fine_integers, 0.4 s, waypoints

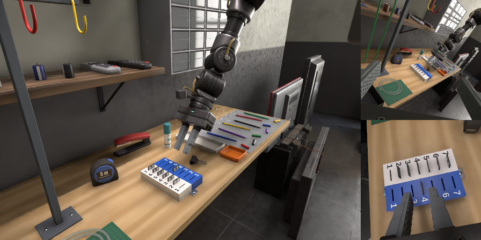R 318 -453 87, 44 43 -79, 71 -71 0, 24. L 551 111 323, -13 -99 -10, -97 10 23, 110. Camera 360 99 395, -6 -93 -37, -100 7 -1
31805,-45284,8693,-25474,-10542,-8787,2358,55108,11061,32259,13060,-11732,8970,11000

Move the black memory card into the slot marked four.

30042,-47033,12554,-25502,-10543,-8780,8518,55082,11085,32276,13061,-11733,8974,11000
